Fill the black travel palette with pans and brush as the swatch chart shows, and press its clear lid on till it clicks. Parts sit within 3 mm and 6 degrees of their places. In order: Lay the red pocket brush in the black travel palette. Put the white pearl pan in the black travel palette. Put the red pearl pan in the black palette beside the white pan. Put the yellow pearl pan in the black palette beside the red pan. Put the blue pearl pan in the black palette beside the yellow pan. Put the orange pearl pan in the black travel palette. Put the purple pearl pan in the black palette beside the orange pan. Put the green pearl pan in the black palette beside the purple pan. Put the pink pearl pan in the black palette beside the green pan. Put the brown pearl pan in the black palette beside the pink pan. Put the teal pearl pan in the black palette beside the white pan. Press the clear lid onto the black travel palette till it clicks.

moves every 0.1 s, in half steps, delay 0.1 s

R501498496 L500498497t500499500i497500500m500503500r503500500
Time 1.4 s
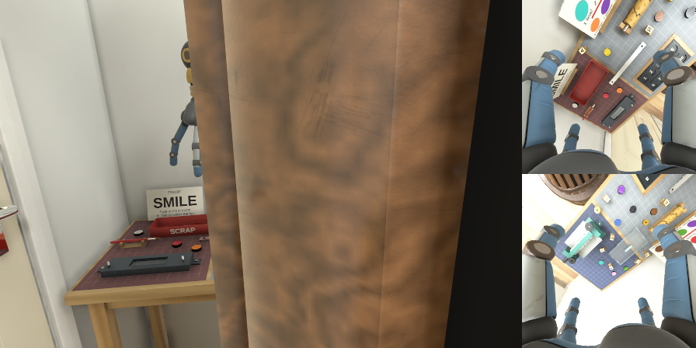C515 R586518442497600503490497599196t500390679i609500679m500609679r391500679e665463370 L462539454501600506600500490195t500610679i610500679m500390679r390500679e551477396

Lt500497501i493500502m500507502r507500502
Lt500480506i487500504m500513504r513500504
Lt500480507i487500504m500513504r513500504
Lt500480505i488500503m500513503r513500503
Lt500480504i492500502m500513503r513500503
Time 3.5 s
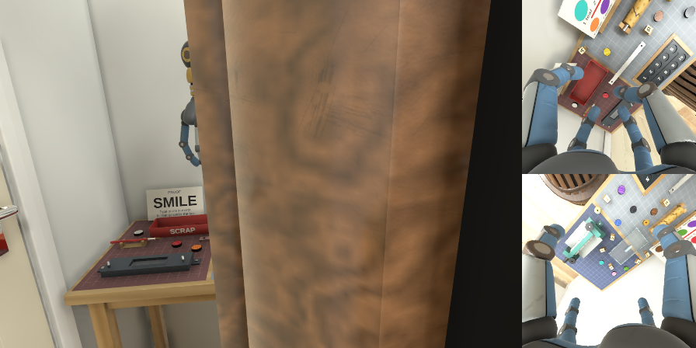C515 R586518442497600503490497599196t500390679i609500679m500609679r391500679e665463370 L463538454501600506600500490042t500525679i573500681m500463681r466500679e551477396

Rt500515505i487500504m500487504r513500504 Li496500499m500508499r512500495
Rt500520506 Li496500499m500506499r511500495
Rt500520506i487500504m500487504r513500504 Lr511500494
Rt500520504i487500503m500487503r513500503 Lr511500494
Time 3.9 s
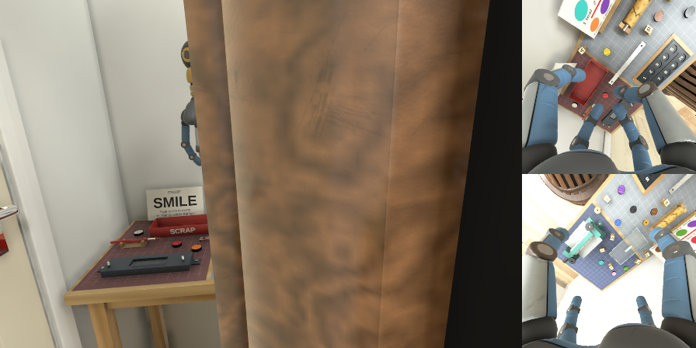C515 R586518442497600502490497599179t500402683i601500682m500601682r399500682e665463370 L463538454501600506600500490034t500525679i569500680m500471680r478500674e551477396

Rt500520503i487500502m500487502r513500502 Lr511500494
Rt500521502i487500502m500487502r513500502 Lr510500493
Rt500521501i487500502m500487502r513500502 Lr510500493
Rt500520499i487500501m500487501r513500501 Lr510500493
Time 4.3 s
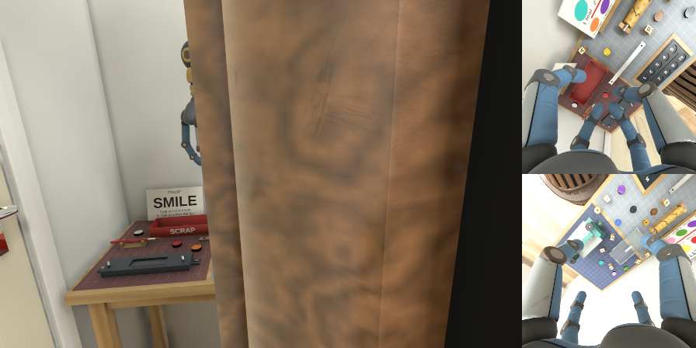C515 R586518442497600503490497599139t500428687i586500685m500586685r414500685e665463370 L463538454501600506600500490033t500525679i568500679m500473679r491500667e551477396

Rt500520498i487500501m500487501r513500501 Lr509500492
Rt500521496i488500500m500487500r513500500 Lr509500492
Rt500522495i491500500m500487500r513500500 Lr509500492
Rt500521493i493500499m500487499r513500499 Lr508500492
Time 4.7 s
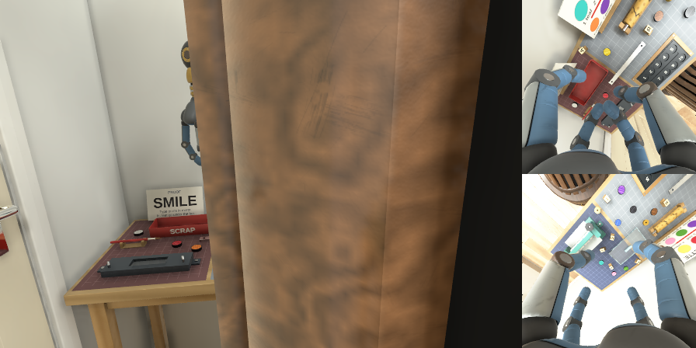C515 R586518442497600502490497599097t500454685i570500686m500570686r430500686e665463370 L463538454501600506600500490033t500525679i568500679m500473679r502500657e551477396

Rt500514495i495500499m500487499r513500499 Lr508500491
Ri496500498m500487498r513500498 Lr508500491
Ri496500499m500487498r513500498 Lr507500491
R501498496i496500498m500487497r513500497 Lr507500491
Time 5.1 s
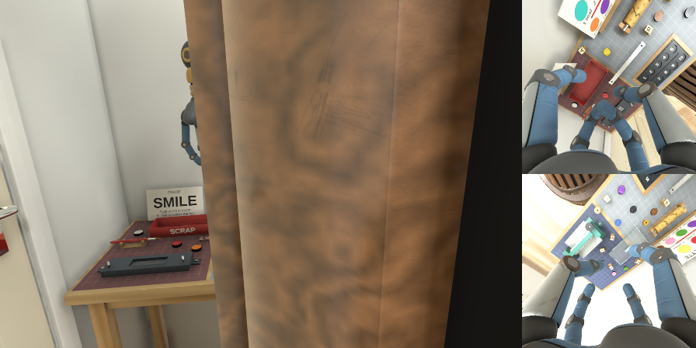C515 R586518442497600502490497599060t500475679i562500685m500554685r446500685e665463370 L463538454501600506600500490033t500525679i568500679m500473679r512500647e551477396

Ri496500498m500488497r513500497 Lr506500491
R501498496i496500498m500489497r513500496 Lr506500490
Ri495500498m500490498r512500496 Lr506500490
Ri495500498m500491498r512500495 Lr505500490
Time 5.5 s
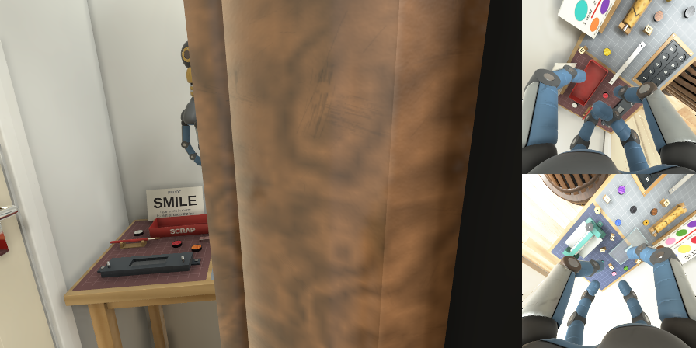C515 R586518441497600503490497599045t500475679i557500682m500539681r462500681e665463370 L463538454501600506600500490033t500525679i568500679m500473679r520500636e551477396

R503498497i495500498m500492498r512500495 L503498500r505500490
R504498496i496500498m500494499r512500495 L506498500r503500492 B500500501
R507498496500502500500r511500494 L508496500500502500500r502500493 B500500503
R511498494i498500499r511500494 L511496503r501500495 B500500505
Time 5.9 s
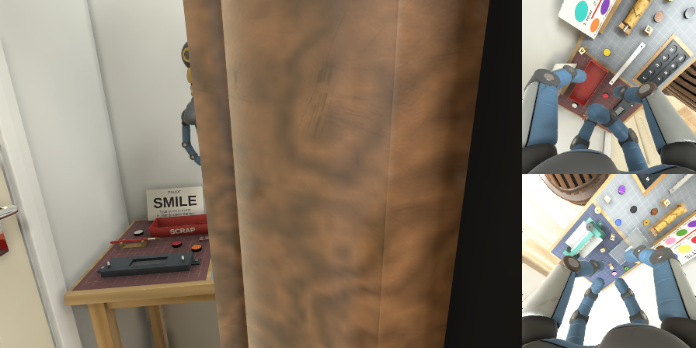C515 R587517441497600503490497599035t500475679i552500680m500529679r476500675e665463370 L463539454501600506600500490033t500525679i568500679m500473679r526500624e551477396

R514498494500502500500r511500494 L514498505500502500500r500500495 B500500506
R515500492500504500500r510500493 L517498508500504500500r500500496 B500500507
R518498492r510500493 L520498508r499500496 B500500509
R521498492500504500500r510500493 L523498511500504500500r499500496 B500500510
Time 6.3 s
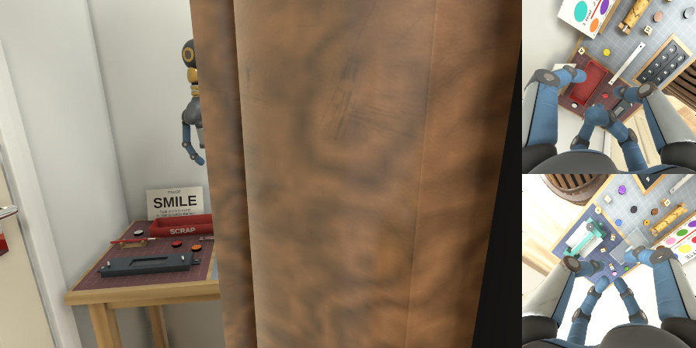C515 R587518441497600502491497600033t500475679i550500679m500528679r489500668e666464370 L463538454501600505599500490033t500525679i567500679m500473679r527500618e551476396

R524498492500504500500r509500492 L527498512500506500500r499500497 B500500512
R527498492500506500500r509500492 L529498513503506500500r500500498 B500500513
R529498489500506500500r509500492 L532498513503506500500 B500500514
R531498488500506500500r508500491 L534498516500506500500 B500500515
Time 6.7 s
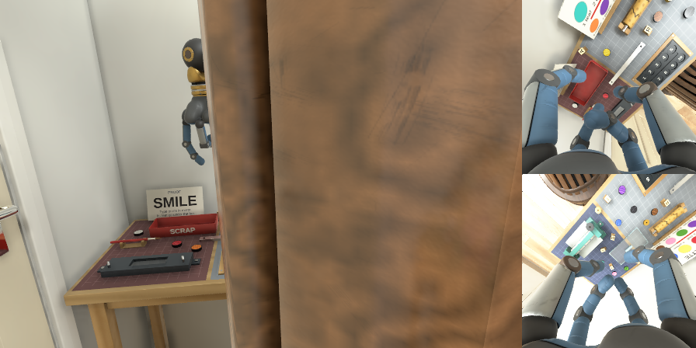C515 R587517441497600502491497600033t500475679i550500679m500528679r501500658e666465371 L463538454500600506599500490033t500525679i567500679m500473679r526500614e550476394

R534500488500506500500r508500491e521500484 L537498519500506500500 B500500516
R535500489500508500500r508500491 L540500519500506500500 B500500517
R538498489500508500500r507500491 L542500520500508500500 B500500519
R541498486500508500500r507500491 L543498521500508500500 B500500520
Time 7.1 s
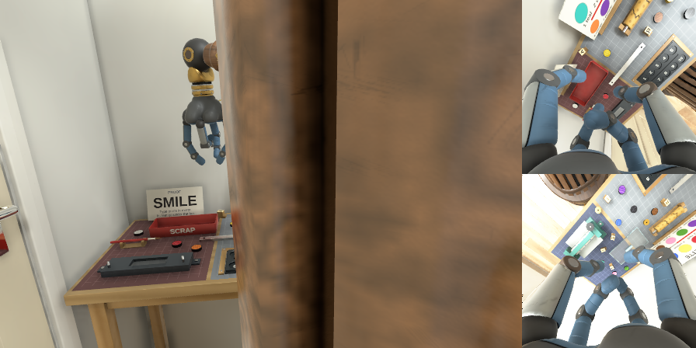C515 R587517441496600503491497600033t500475679i550500679m500528679r511500648e667466372 L464538454500600506600500490033t500525679i567500679m500473679r526500614e550475392

R541498486501508499500r507500490 L546498521500508500500 B500500520
R541498486501508499500r506500490 L549498524500508500500 B500500521
R543500486499510499500r506500490 L550498525501510499500 B500500522
R546500486499510499500r505500490e528502477 L550498525501510499500 B500500522
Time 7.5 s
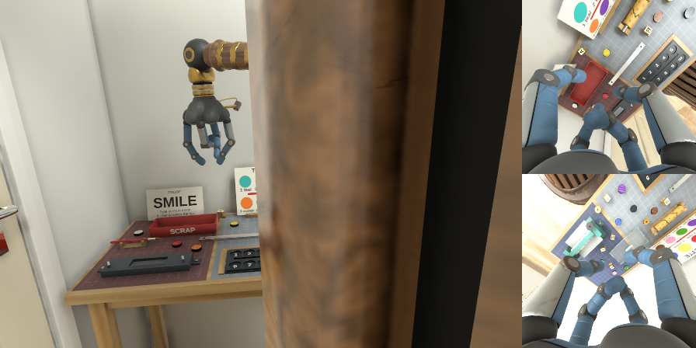C515 R587517441496600503491496599033t500475679i550500679m500528679r519500636e668468373 L464538454500600506600501490033t500525679i567500679m500473679r526500614e549473390

R546498486500510500500r505500490e529500475 L552498527500510500500 B500500523
R548498484500510500500r504500490 L552498527500510500500 B500500524
R546498483499510499500r503500491 L553498525500510500500 B500500524
R546500483499510499500r502500493 L553498525501510499500 B500500524
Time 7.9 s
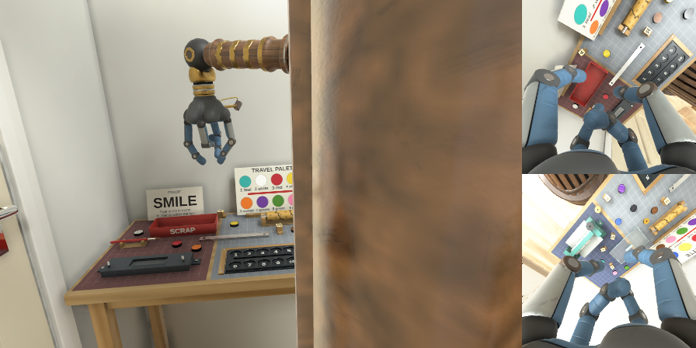C515 R588517441496600503492497600033t500475679i550500679m500528679r525500624e669470374 L464538454500600506599500489033t500525679i567500679m500473679r526500614e547472387

R548500484500508500500r500500494 L555500527501510499500e523486499 B500500524
R548498484500508500500r500500495 L556500528500510500500 B500500525
R549498486500510500500r499500496 L556498528500510500500 B500500525
R548498484499512499500e527502471 L553498528500510500500 B500500525
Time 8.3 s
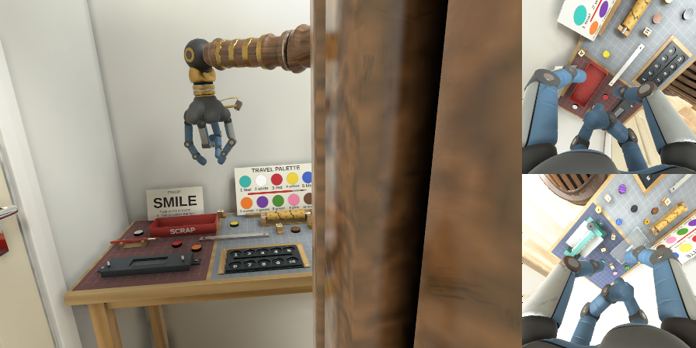C515 R588517441496600503491497600033t500475679i550500679m500528679r526500616e669472375 L464538455500600506599500489033t500525679i567500679m500473679r526500614e546470385

R549500483499510499500r500500499 L552498527501510499500 B500500524
R548498484499510499500 L555498527501510499500 B500500524
R545498485500510500500 L553500525500510500500 B500500524
R545498485501510499500 L552500527500510500500 B500500524
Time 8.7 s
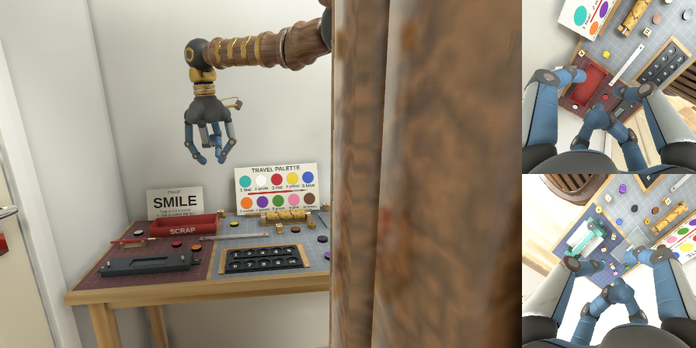C515 R589518441496600503492497600033t500475679i550500679m500528679r526500613e670473376 L465538455501600506599500489033t500525679i567500679m500473679r526500614e544468383

R545498485500510497500 L550498525501508499500 B500500523
R542498485499508499500 L549498524501508499500 B500500522
R541500486500508500500e525498474 L546500524500510500500 B500500522
R541500486500508500500 L545500523500510500500 B500500521
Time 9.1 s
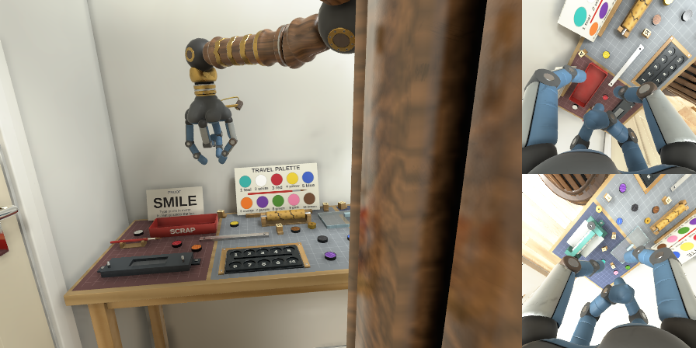C515 R589517441497600503492497600033t500475679i550500679m500528679r526500614e670475376 L465538455501600506599500489033t500525679i567500679m500473679r526500614e542467380

R538498486499508499500 L543498521500508500500e514488502 B500500520
R535498486499508499500 L543498521501508499500e514486502 B500500519
R535498486500508500500 L540500521501508499500 B500500519
R534498488500508500500 L537498519500506500500 B500500518
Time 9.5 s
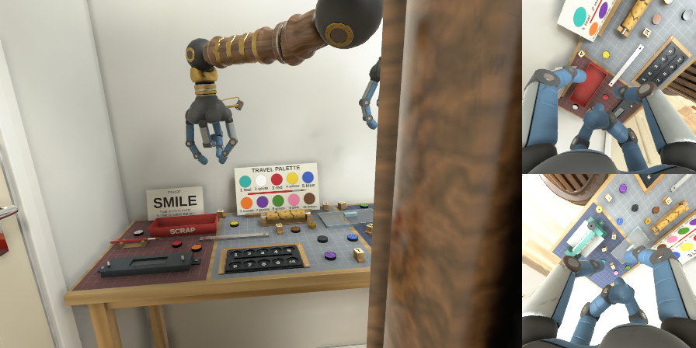C515 R589518441497600503491497600033t500475679i550500679m500528679r526500614e670475377 L465538455501600506599500489033t500525679i567500679m500473679r526500614e540465379

R531498488500508500500 L534498516500506500500 B500500516
R529498489499506499500 L533498515501506499500 B500500515
R527498489499506499500 L530500515501506499500 B500500514
R522498491 L526500513500506500500 B500500513
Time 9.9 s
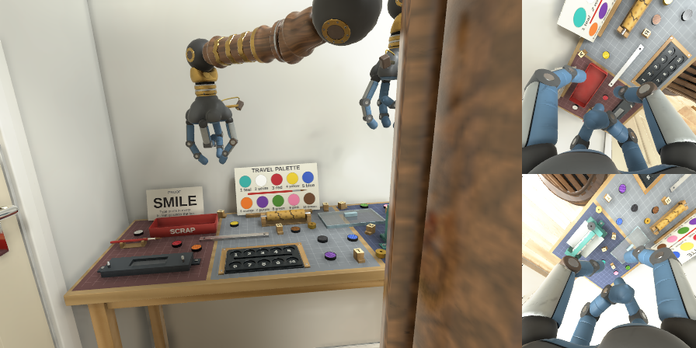C515 R589518441496600503492497600033t500475679i550500679m500528679r526500613e670475376 L465538455501600506599500489033t500525679i567500679m500473679r526500614e539464377

R521498492501504499500 L523498511500504500500 B500500512
R518498492501504499500 L521498509500504500500 B500500510
R515498492500504500500 L517498508500504500500 B500500509
R513498493500504500500 L516498507 B500500507
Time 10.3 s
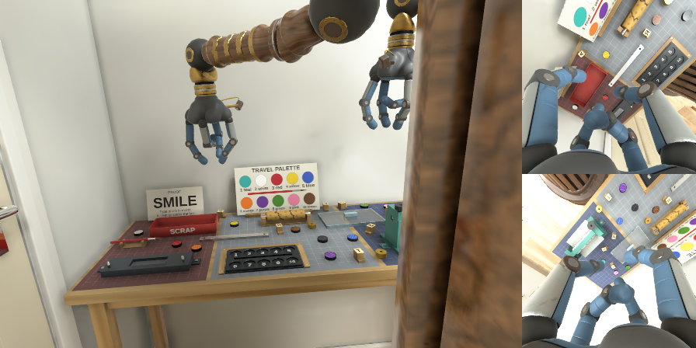C515 R589518441497600503492497600033t500475679i550500679m500528679r526500613e670475377 L465538455501600505599500489033t500525679i567500679m500473679r526500614e538464376

R510498493 L513500504501502499500 B500500506
R508498494 L509500503 B500500505
R504498496 L503500500500502500500
R501500496500502500500 L501498499 B500500501
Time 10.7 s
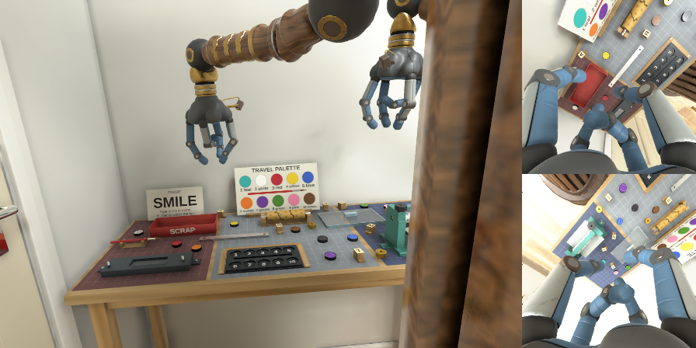C515 R589517441497600503492497600033t500475679i550500679m500528679r526500613e670475376 L465538455501600506599500489033t500525679i567500679m500473679r526500614e537463376

R500500497
hold
hold
hold
R497506497e499508504 L497508497e496508504
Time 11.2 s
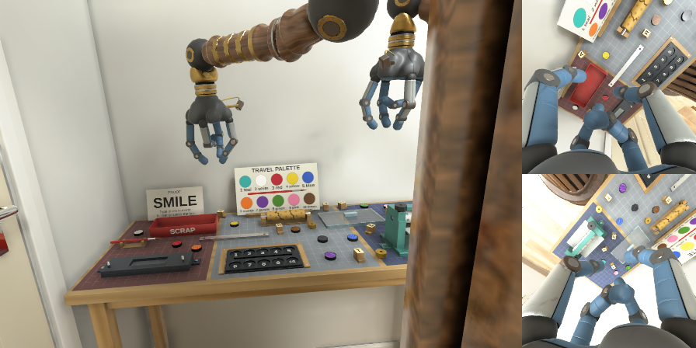C515 R589518441497600503492497600033t500475679i550500679m500528679r526500614e670476376 L465538455501600506599500489033t500525679i567500679m500473679r526500614e537463376

R498522496e499524504 L499522499e496522504
R500538497e499538501 L500538497e497536503
R499548499e497542500 L500548497e496542502
R499550499e497542500 L498550496e494544500
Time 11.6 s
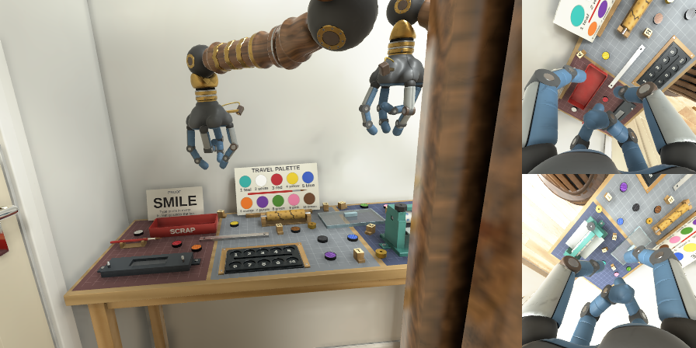C515 R589523441497600503492497600033t500475679i550500679m500528679r526500613e670480376 L465543455501600506599500489033t500525679i567500679m500473679r526500614e537468376

R498542496e499540501 L497542497e494540503
R498536496e500540503 L499538499e496538504
R498536496e499540504 L500536497e499538504
R499538499e499540504 L498538496e497540503
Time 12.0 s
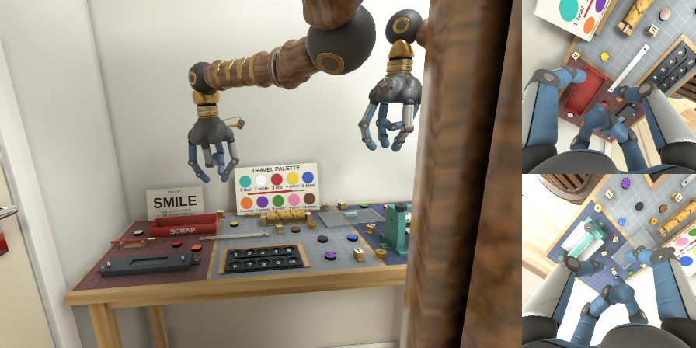C515 R589533441497600503492497600033t500475679i550500679m500528679r526500613e670489375 L465554455501600506599500489033t500525679i567500679m500473679r526500614e536477375

R499536499e499540504 L500536497e497538503
R500526497e499536507 L499528499e500536506
R498512496e500524508 L499512499e500520506
hold
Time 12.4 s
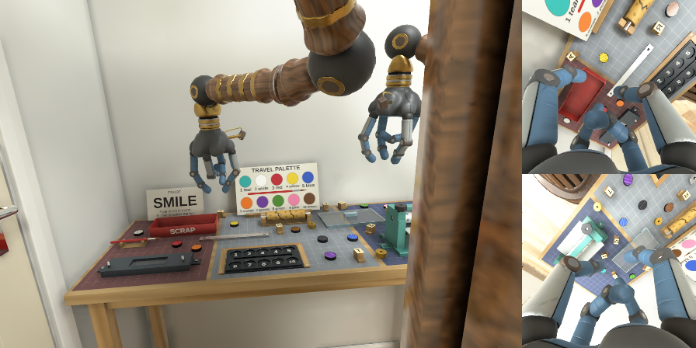C515 R589541441496600503492497600033t500475679i550500679m500528679r526500614e670498376 L465561455501600506599500489033t500525679i567500679m500473679r526500614e537486375

hold
hold
hold
Lt500495500m500505500
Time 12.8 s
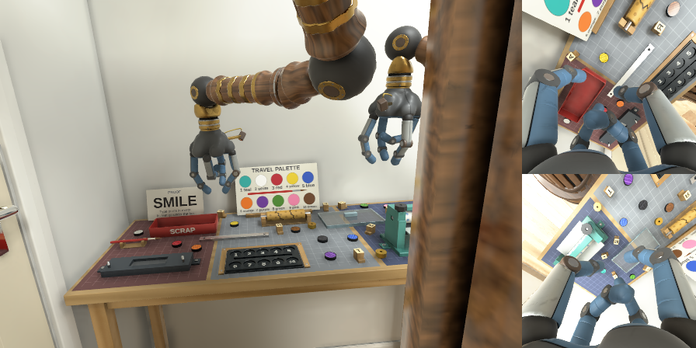C515 R589541441497600503492497600033t500475679i550500679m500528679r526500614e670499376 L465561455501600506599500489033t500525679i567500679m500473679r526500614e537487376

hold
Lm500506500
hold
hold
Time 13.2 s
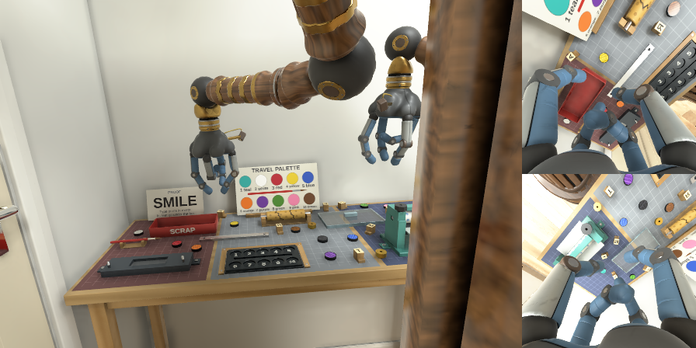C515 R589541441497600503492497600033t500475679i550500679m500528679r526500614e670499376 L465562455501600506599500489023t500520679i567500679m500477680r526500614e537487376

hold
hold
Lm500501500
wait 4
L496500496
hold
hold
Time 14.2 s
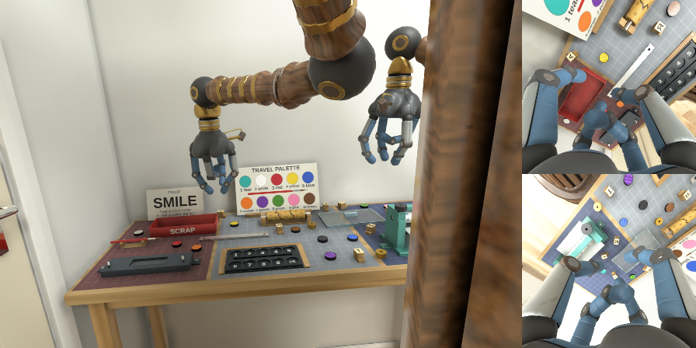C515 R589541441497600503492497600033t500475679i550500679m500528679r526500613e670499376 L465562455501600506599500489020t500520679i567500679m500480679r526500614e537487376

hold
L489500495500496500500
L479502494503492500500
L469504492503484500500
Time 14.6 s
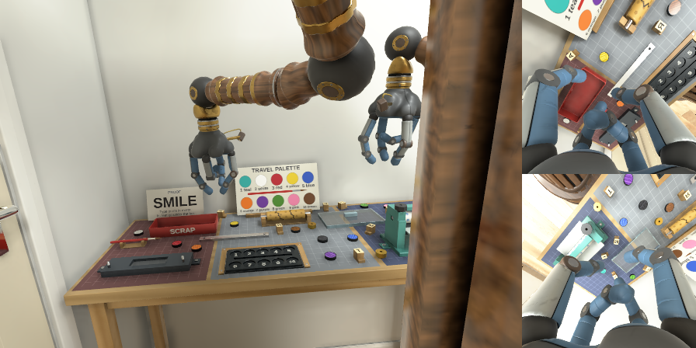C515 R589541441497600503492497600033t500475679i550500679m500528679r526500614e670499376 L464562455501600505599500490020t500520679i567500679m500480679r526500614e536487376

L463504490503476500500
L457506490506468500500
L454508490506464500500
L457510490504464501500
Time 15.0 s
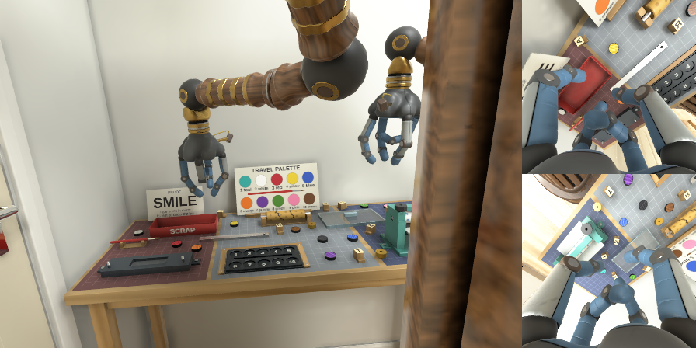C515 R589541441497600503492497600033t500475679i550500679m500528679r526500614e670499376 L456563453499600508600500507020t500520679i567500679m500480679r526500614e534487377

L459510491504464501500
L459510488506464503500
L459510488506464503500e490490513
L460508490506464503500
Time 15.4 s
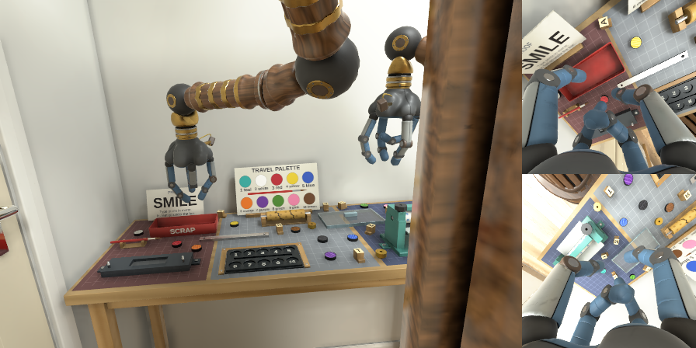C515 R589541441497600503492497600033t500475679i550500679m500528679r526500614e670499376 L447566452496599511594500534020t500520679i567500679m500480679r526500614e532486380

L460508490506464503500
L460510490504464504500
L460512490504464504500
L462512491504464504500
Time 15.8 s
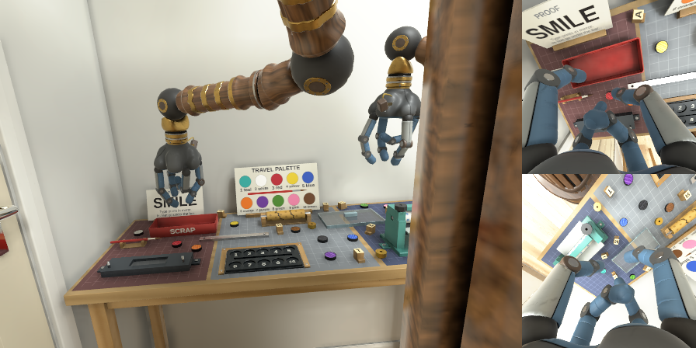C515 R589541441497600503492497600033t500475679i550500679m500528679r526500614e670499376 L438568450491599513581500559020t500520679i567500679m500480679r526500614e530484382

L462510491503464503500
L460510490503464503500
L460512490503464506500
L460514490503464506500
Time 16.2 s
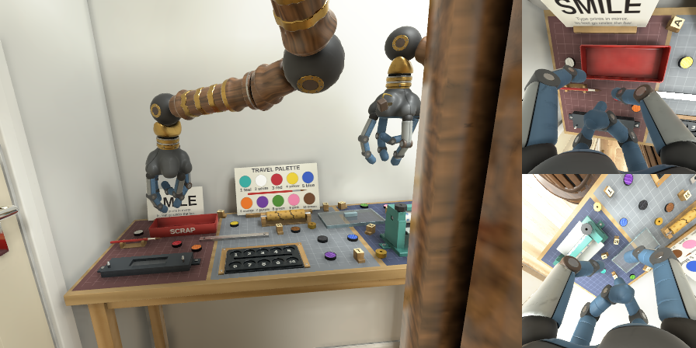C515 R589541441497600503492497600033t500475679i550500679m500528679r526500614e670499376 L430571448486598512562500579020t500520679i567500679m500480679r526500614e526483384

L460512493503464506500
L459512491503464506500
L460514490503464506500
L460516490503464506500e472492518
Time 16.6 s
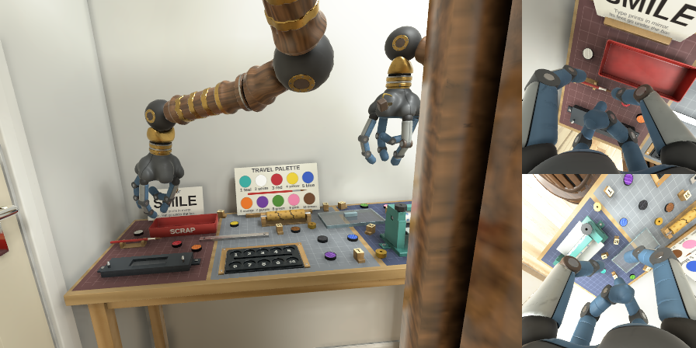C515 R589541441497600503492497600033t500475679i550500679m500528679r526500614e670499376 L421574447479597508537500593020t500520679i567500679m500480679r526500614e522482387

L457516490500464506500
L456518491500464506500
L456520491500464506500
L457522490500470506500
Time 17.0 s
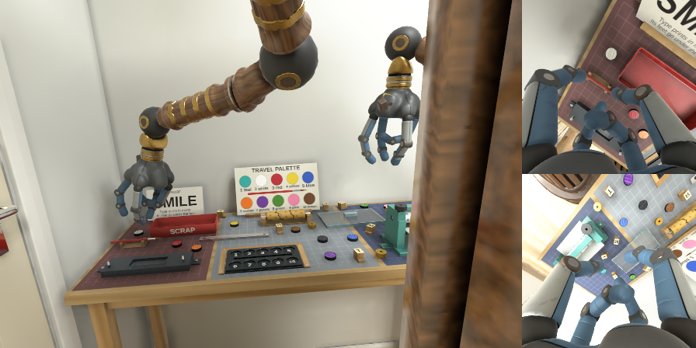C515 R589541441497600503492497600033t500475679i550500679m500528679r526500614e670499376 L412578445474596502510501599020t500520679i567500679m500480679r526500614e515481390

L462522491502478504500
L471520492503486503500
L483516495
L493512496500500500500
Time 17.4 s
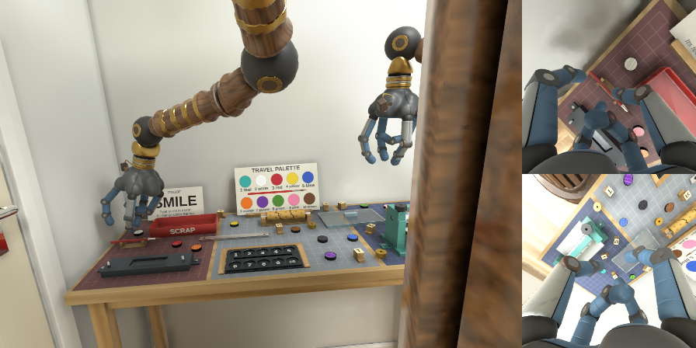C515 R589541441497600503492497600033t500475679i550500679m500528679r526500614e670499376 L404583443471596498492500600020t500520679i567500679m500480679r526500614e507482391

L497508497
hold
L498502496
L498502496
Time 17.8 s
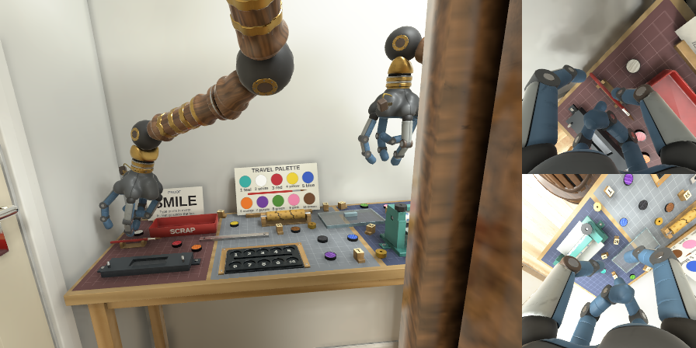C515 R589541441497600503492497600033t500475679i550500679m500528679r526500614e670499376 L403585443471596497492500600020t500520679i567500679m500480679r526500614e506483391

hold
hold
hold
L503508497
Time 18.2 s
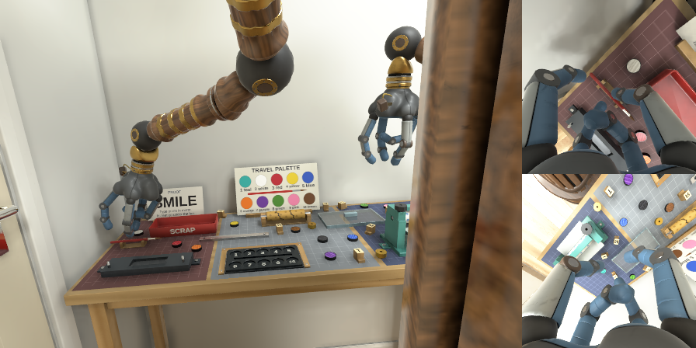C515 R589541441497600503492497600033t500475679i550500679m500528679r526500614e670499376 L403585443471596497492500600020t500520679i567500679m500480679r526500614e506483391

L507518496
L507522496
L504522496
L503518497
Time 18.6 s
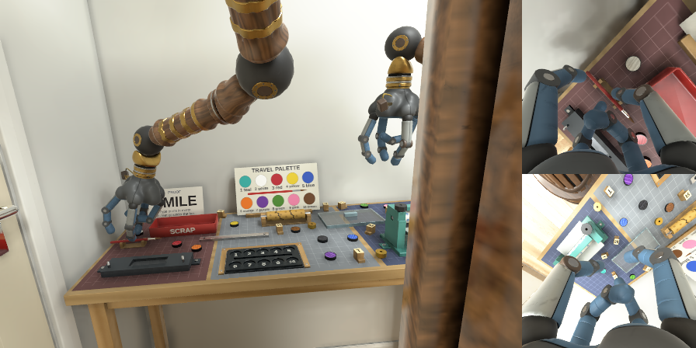C515 R589541441497600503492497600033t500475679i550500679m500528679r526500613e670499376 L404589442471596497492500600020t500520679i567500679m500480679r526500614e505484390

L500514497
L497508497
hold
L500500497
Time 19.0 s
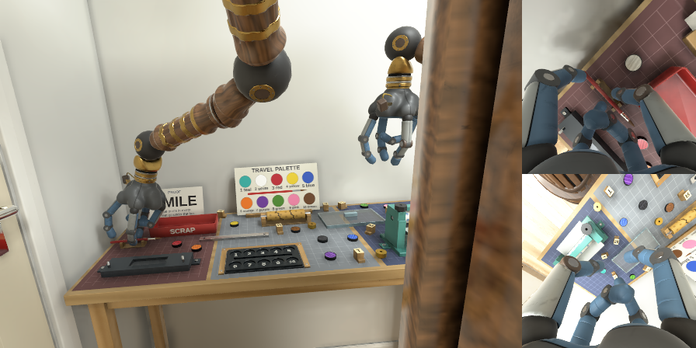C515 R589541441497600503492497600033t500475679i550500679m500528679r526500614e670499376 L404592442471596497492500600020t500520679i567500679m500480679r526500614e504486389

hold
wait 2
Lt500492500m500505500
hold
Lt500492500m500505500
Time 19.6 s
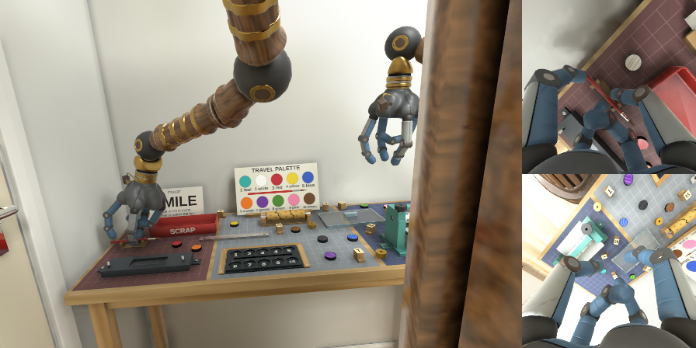C515 R589541441497600503492497600033t500475679i550500679m500528679r526500613e670499376 L404592442471596497492500600014t500516679i567500679m500482680r526500614e504486389

Lm500505499
Lm500505499
Lt500498499m500505499
Lt500497499m500505499
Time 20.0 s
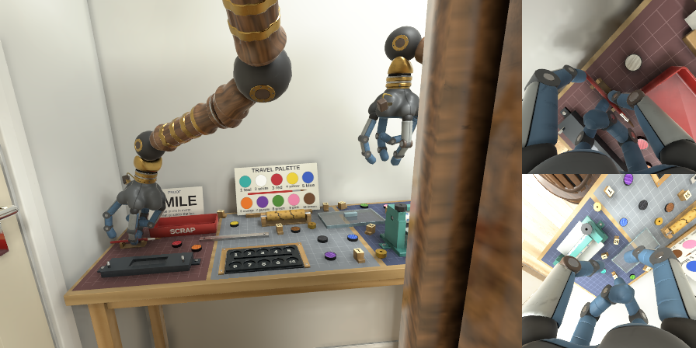C515 R589541441497600503492497600033t500475679i550500679m500528679r526500614e670499376 L404592442471596497492500600005t500511680i567500679m500487680r526500614e504486389

Lt500496498m500505499
Lt500495497m500506498
Lt500495496m500508497
Lt500495496m500510495
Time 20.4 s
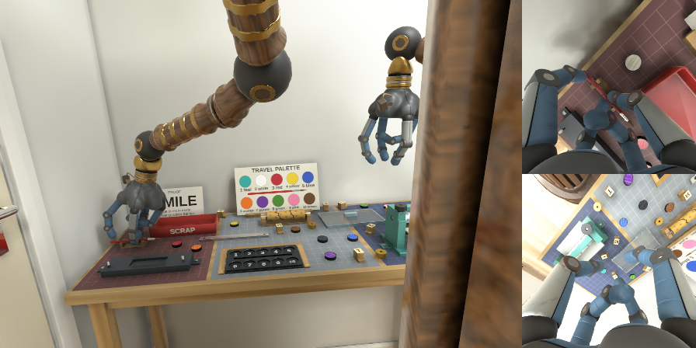C515 R589541441497600503492497600033t500475679i550500679m500528679r526500614e670499376 L404592442471596497492500600003t500510679i567500679m500487681r526500614e504486389

Lm501511494
hold
hold
L499498499
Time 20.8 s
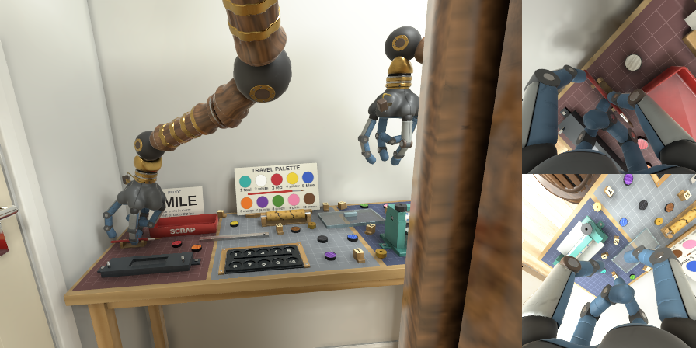C515 R589541441497600503492497600033t500475679i550500679m500528679r526500613e670499376 L404592442471596497492500600002t500510678i567500679m500488680r526500614e504486389

L499496499
L499492499
L500490497
L500484497e502490507
L501476496e507488507
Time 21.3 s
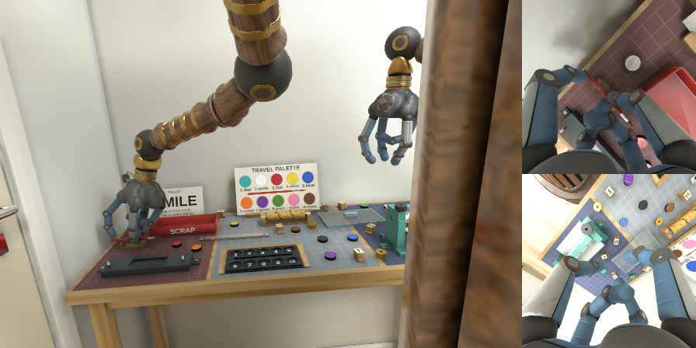C515 R589541441497600503492497600033t500475679i550500679m500528679r526500614e670499376 L404591443471596498492500600002t500510678i567500679m500488680r526500614e505486389

L515468492e524488504
L536462488e547490497
L562462481500502500500e569492488
L581468472e586494476
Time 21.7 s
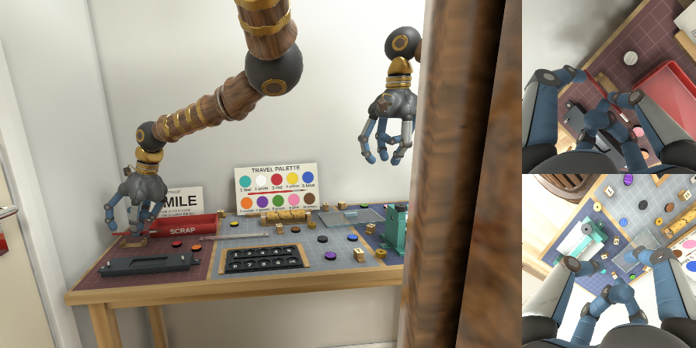C515 R589541441497600503492497600033t500475679i550500679m500528679r526500613e670499376 L408585441471596498492500600002t500510678i567500679m500489680r526500614e512483389

L594476468e590496469
L597482468e587496464
L597488468e582494462
L597492468
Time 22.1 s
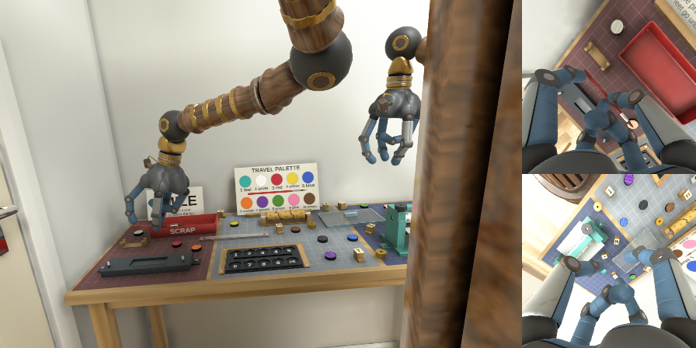C515 R589541441497600503492497600033t500475679i550500679m500528679r526500614e670499376 L428579436471596499493499600002t500510678i567500679m500489680r526500614e532482382

L598494469
L598496469
L597500468
L598502469
